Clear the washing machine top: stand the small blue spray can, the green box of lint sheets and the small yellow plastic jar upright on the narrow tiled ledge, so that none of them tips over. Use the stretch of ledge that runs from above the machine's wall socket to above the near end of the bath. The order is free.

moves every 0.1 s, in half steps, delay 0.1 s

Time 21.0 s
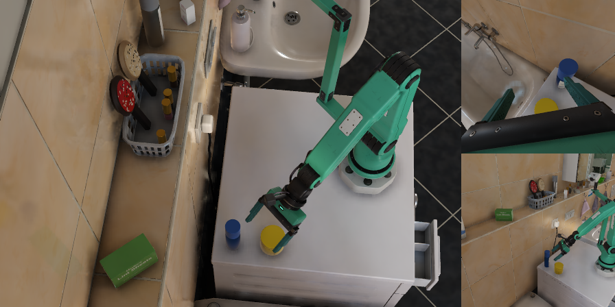C564 R520953412448574457436500577100

R521580521505500494500
R512552512
R506528507
hold
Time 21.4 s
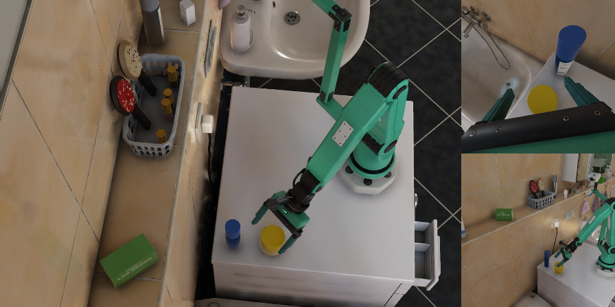C564 R523966415451577459436500577100

R500502500
hold
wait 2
R500514500500500500495
R500532500
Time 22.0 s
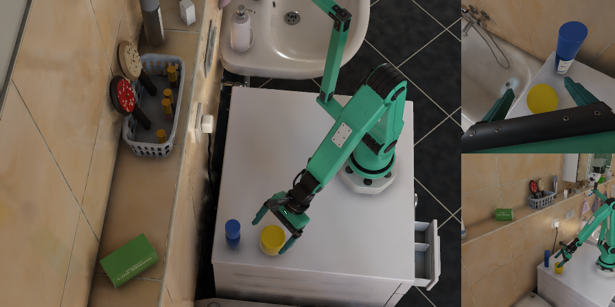C564 R524967415451577459436500577100

R500554500
R500568500500500500495
R500570500
R500564500500500500495
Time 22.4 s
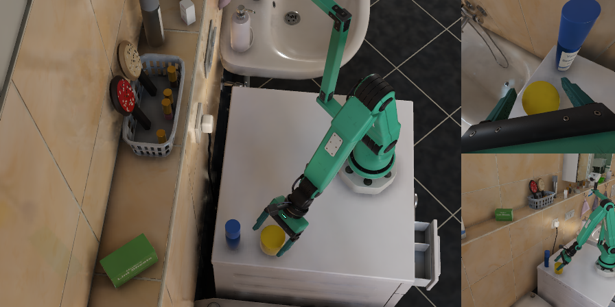C564 R523976415451577459436500577090

R500550500
R500536500500500500495
R500522500
R500512500500500500495
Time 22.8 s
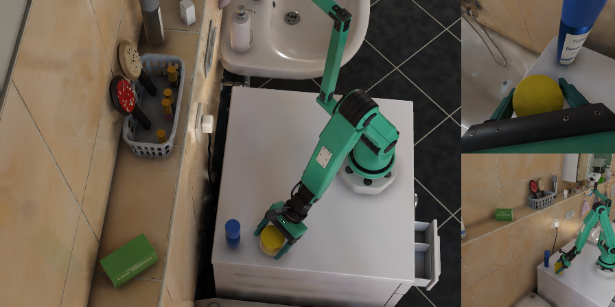C564 R523985415451577459436500577080

hold
R500500500500500500495
hold
R500500500500500500495
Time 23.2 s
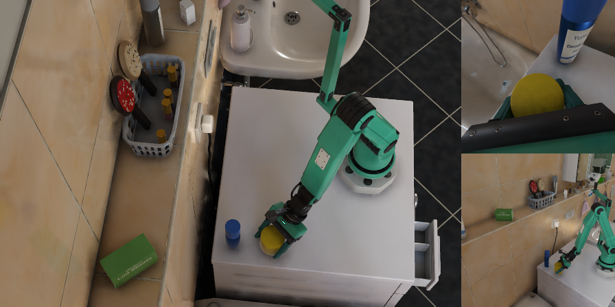C564 R523986415451577459436500577070

hold
R500496500
R499480502
R499458502500500500495
R497430501
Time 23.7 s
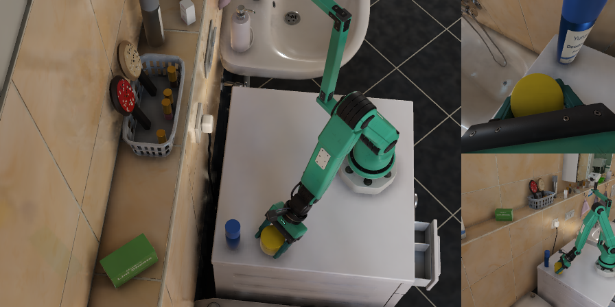C564 R523985415451577459436500577069

R496406498
R491384496500502500500
R485372495
R476366491
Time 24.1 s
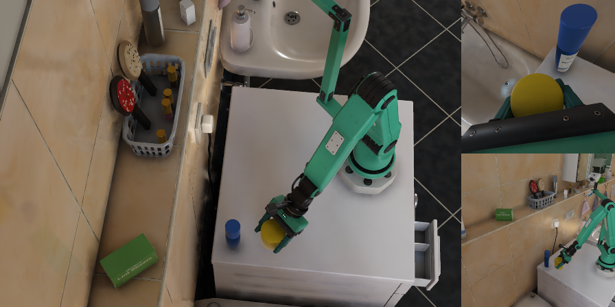C564 R523970415451577460436500577069

R470366488499502502500
R463366485499504502500
R457368484
R451370482500504500500
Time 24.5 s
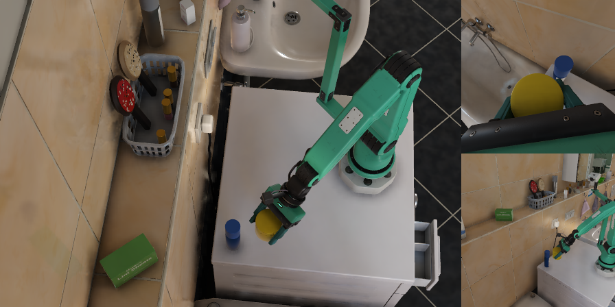C564 R518947413450577460438500578069

R449372481500504500500
R447372482500506500500
R445374481
R442374482500504500500
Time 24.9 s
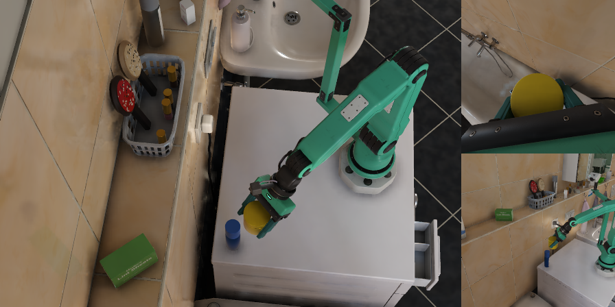C564 R510925410449577462440500580069

R440376481500504500500
R438376482499506502500
R438378482499506502500
R435378483499506502500
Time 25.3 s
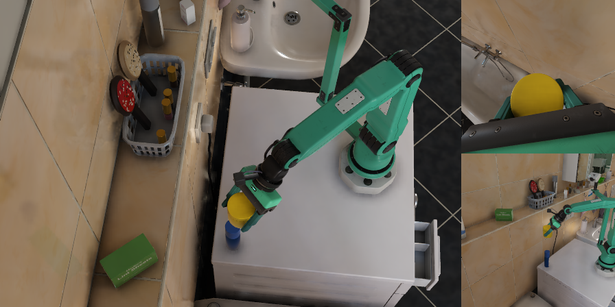C564 R499903407448577463442500581069

R432380484499506502500
R427386486499506502500
R424394489499506502500
R420412491499506502500
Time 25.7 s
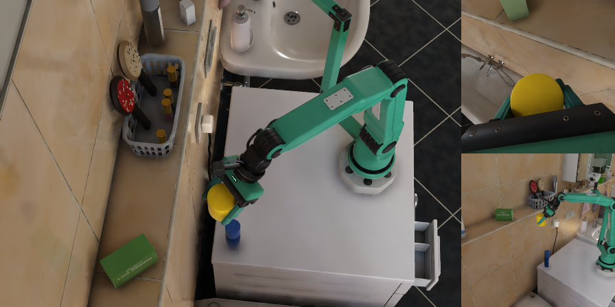C564 R488883404447577465445500583069

R421430494499508502500
R418446497499508502500
R411464501499510502500
R405484504499510502500
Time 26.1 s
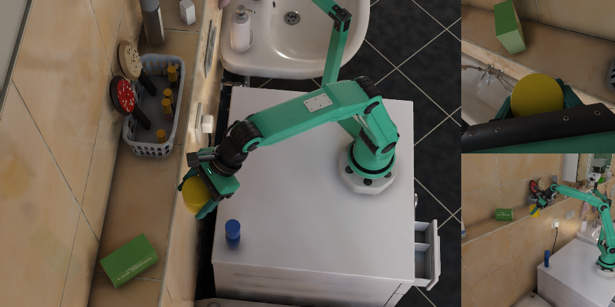C564 R474870402446577467448500586069

R417502508
R438508506499506502500
R464506505
hold
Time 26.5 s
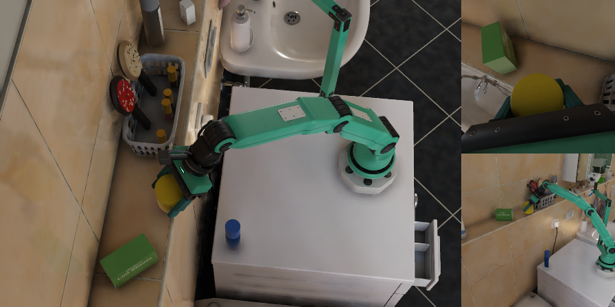C564 R460869403444577470452500588069

hold
hold
hold
R488502501500502500500
R476508504
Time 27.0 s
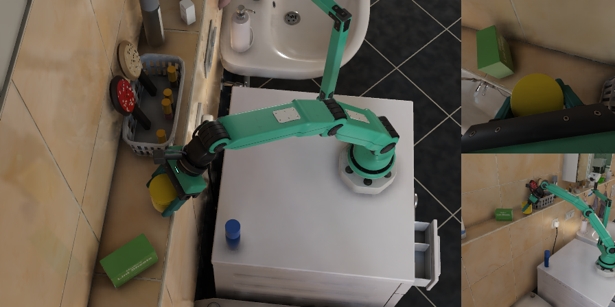C564 R458869403443577470453500588069

R464516505501504498500
R462520506500504500500
R466522506500504500500
R472520507
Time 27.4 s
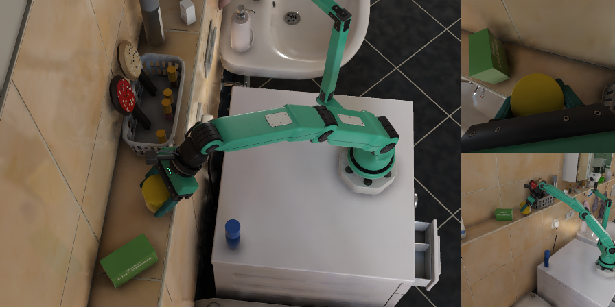C564 R453872404443577471455500589069

R478514505500502500500
R483512503500502500500
R490508502
hold
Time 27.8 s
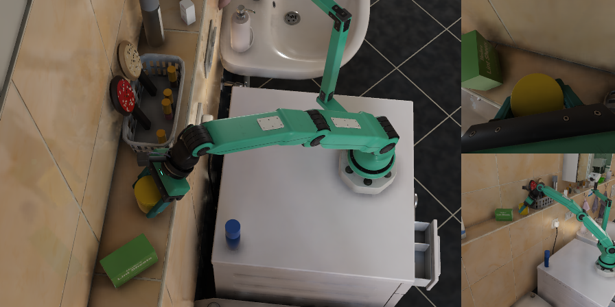C564 R449875405443577472456500590069

hold
hold
R500502500500500500518
hold
hold
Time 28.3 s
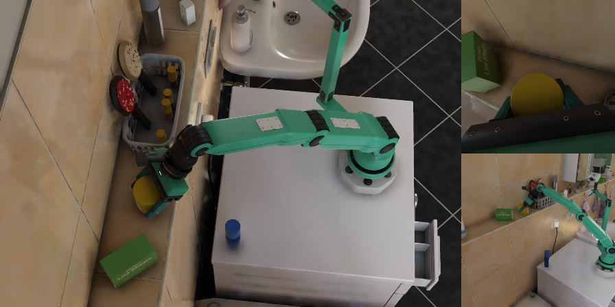C564 R448875405442577472456500590069

hold
hold
hold
R518494508
R538486518501500498500
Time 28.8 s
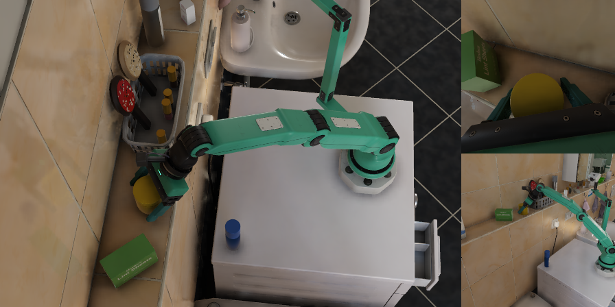C564 R448875405442577472456500590087

R557480524
R566482524502498496500
R578484521
R590486515501496498500
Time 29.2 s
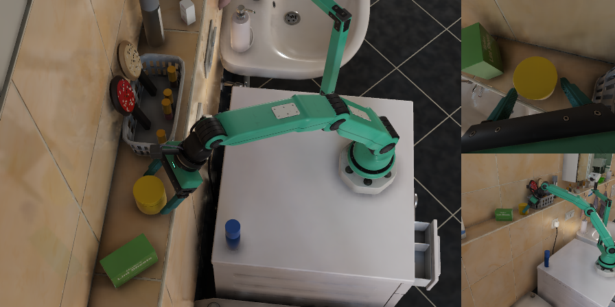C564 R458872409443578472456500590087

R601496510500494500500
R608510506499490502485
R602534508499492502500
R592556510499492502500
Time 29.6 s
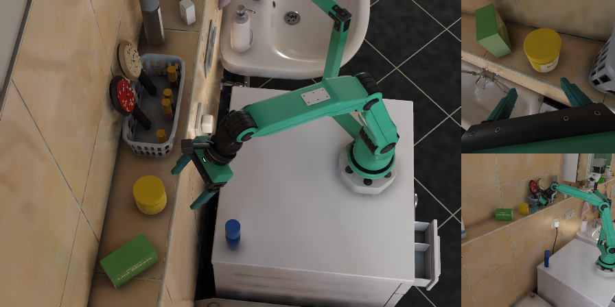C564 R475872411444577470452500588087

R579578515499494502500
R569600517498496504500
R561616520498498504500
R554630521498498504500
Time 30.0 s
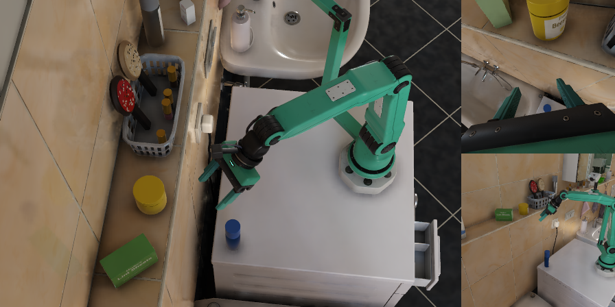C564 R488886413443575467450500586072

R549636523498500504500
R544640523498500504500
R540640523498500504500
R538640522498500504500
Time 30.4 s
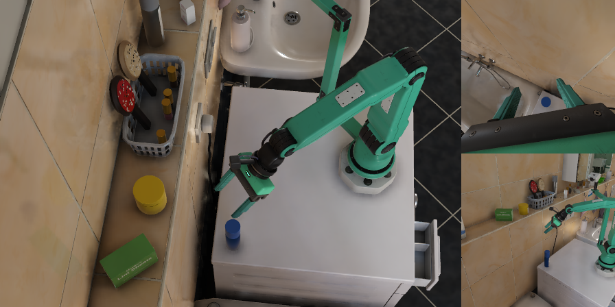C564 R496909417441573465449500586072

R536642521498500504500
R535642521497500505500
R535642521497500505500
R533640520
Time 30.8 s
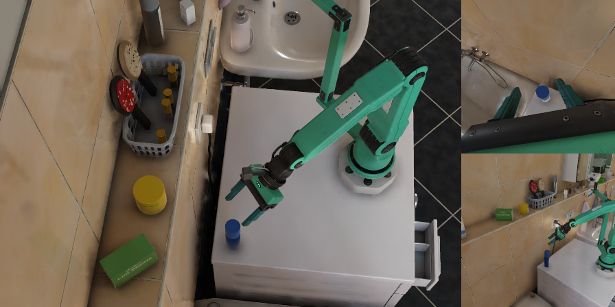C564 R503934421439571464449500586072

R531634519496500503500
R526624516496502503500
R520608514496500503500
R514582509498500504500
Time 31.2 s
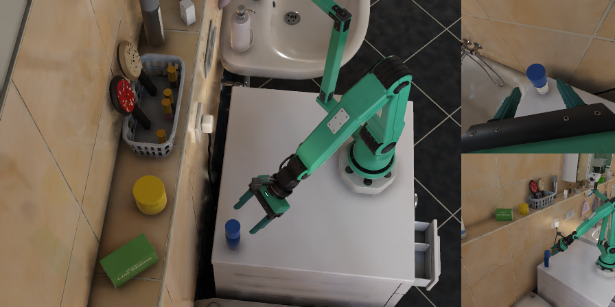C564 R508957424438569463449500586072

R508556506
R505530503
hold
hold
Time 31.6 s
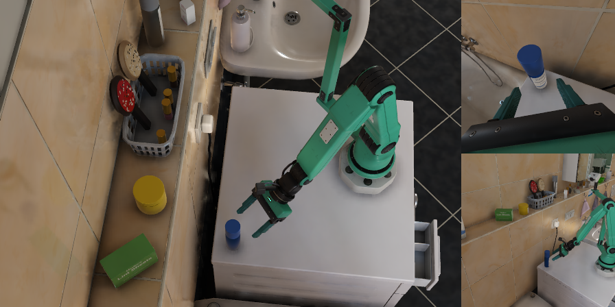C564 R509966425437568463449500586072

hold
R488502492497500507495
R474506486491500515500
R458512476486500525500
R449516472482500529500
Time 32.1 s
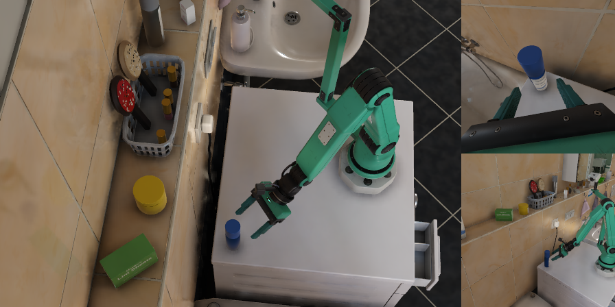C564 R508967424434565461449500586071

R450516470481500531495
R456514475483500527500
R467510480487500523495
R475506486491500515500
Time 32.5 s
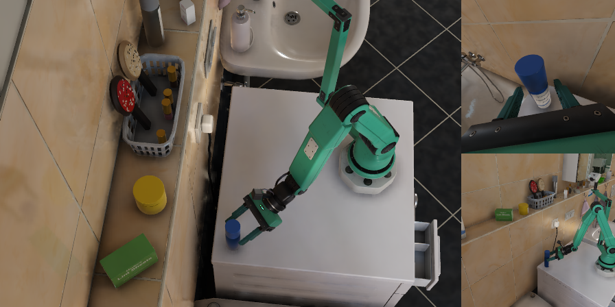C564 R499970419425548456449500586062

R486504491493500510495
R492502494
R496502498499500502495
R498502499
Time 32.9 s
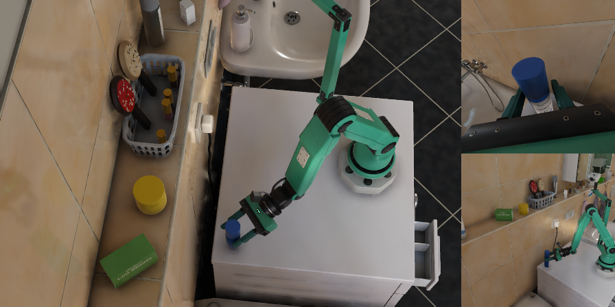C564 R496970417421540454449500586052

R500500500500500500495
R500500500
R500500500500500500495
hold
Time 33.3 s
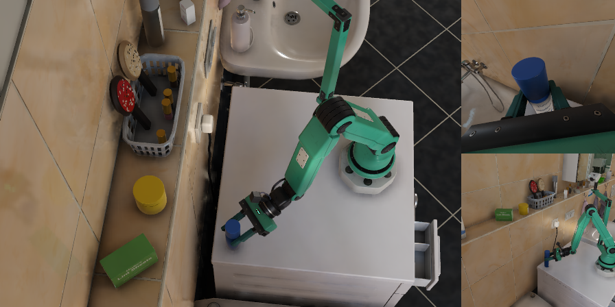C564 R496971417421540453449500586042

R500498500500500500495
R500480500
R499458497
R496430494
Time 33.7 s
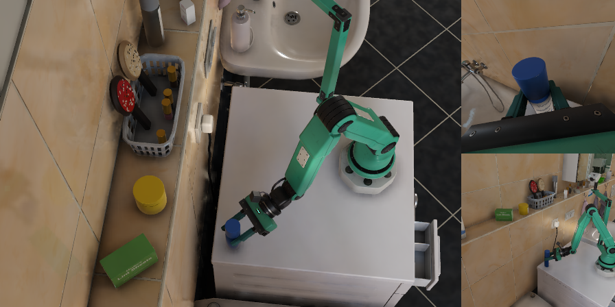C564 R496969417421540454449500586041

R494408489500498500500
R490388484
R488376479500496500500
R485370475
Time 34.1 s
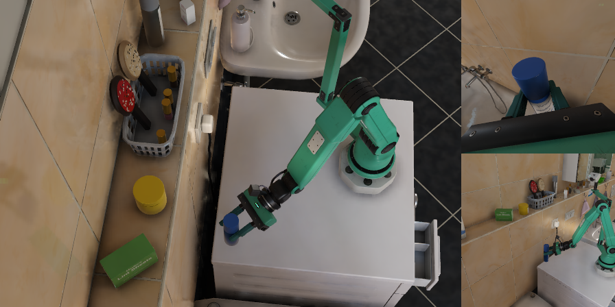C564 R494953415422540453449500586041

R483366470499496502500
R481366469499496502500
R480366467499496502500
R480368467500496500500
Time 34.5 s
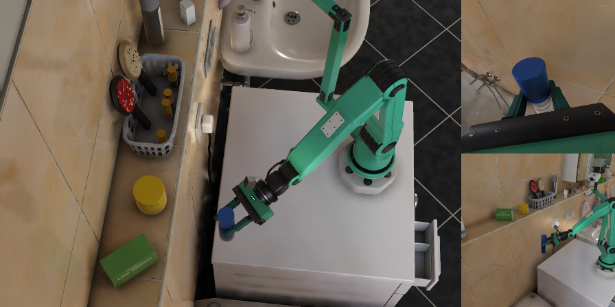C564 R491930410422540451447500585041

R480368467500496500500
R481368465500496500500
R481368465499496502500
R479370464499496502500
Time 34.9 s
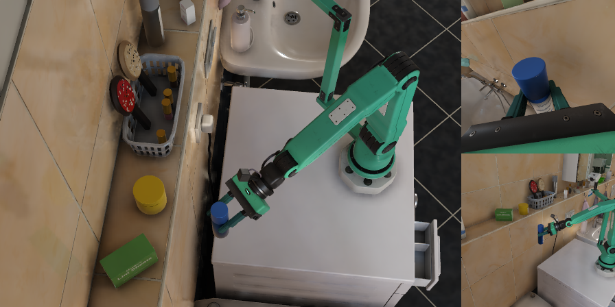C564 R488907404424540449445500583041

R478370463
R476370462500496500500
R476370462
R471372462
